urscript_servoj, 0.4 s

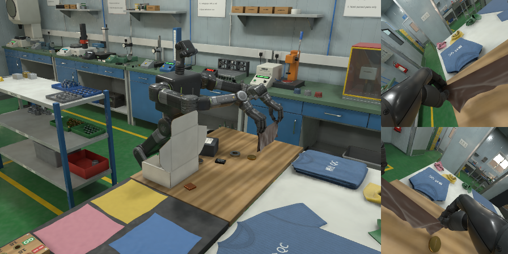R joints 94 14 -88 78 50 -67 69, 631 21 980, 14 9 -99, 99 7 15, 0, tips 11 43 125, 20 47 125, 3 54 126, -13 47 122, -28 49 109. L joints 74 44 -61 95 43 -75 50, 620 234 973, 16 -1 -99, -99 -7 -16, 0, tips 17 -46 121, 21 -58 126, 4 -53 124, -12 -51 121, -27 -53 109. Torso joints 266. Base. Camera 1434 -1524 1659, -61 70 -36, 75 66 1
servoj([1.6427, 0.2462, -1.5434, 1.3691, 0.8796, -1.1740, 1.2075]) # right
rq_move(255) # right
set_thumb([0.011, 0.043, 0.125]) # right
set_index([0.020, 0.047, 0.125]) # right
set_middle([0.003, 0.054, 0.126]) # right
set_ring([-0.013, 0.047, 0.122]) # right
set_little([-0.028, 0.049, 0.109]) # right
servoj([1.2920, 0.7670, -1.0612, 1.6603, 0.7482, -1.3015, 0.8675]) # left
rq_move(255) # left
set_thumb([0.017, -0.046, 0.121]) # left
set_index([0.021, -0.058, 0.126]) # left
set_middle([0.004, -0.053, 0.124]) # left
set_ring([-0.012, -0.051, 0.121]) # left
set_little([-0.027, -0.053, 0.109]) # left
set_torso([0.266])
set_base([0.000, 0.000, 0.0000])

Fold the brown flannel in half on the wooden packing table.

servoj([1.6642, 0.1410, -1.5918, 1.1993, 0.8325, -1.1497, 1.1873]) # right
set_thumb([0.017, 0.067, 0.115]) # right
set_index([0.019, 0.036, 0.120]) # right
set_middle([0.005, 0.045, 0.122]) # right
set_ring([-0.013, 0.048, 0.122]) # right
set_little([-0.028, 0.050, 0.109]) # right
servoj([1.3197, 0.7214, -1.0582, 1.5279, 0.7248, -1.2162, 0.7809]) # left
set_thumb([0.018, -0.061, 0.114]) # left
set_index([0.020, -0.044, 0.120]) # left
set_middle([0.004, -0.049, 0.122]) # left
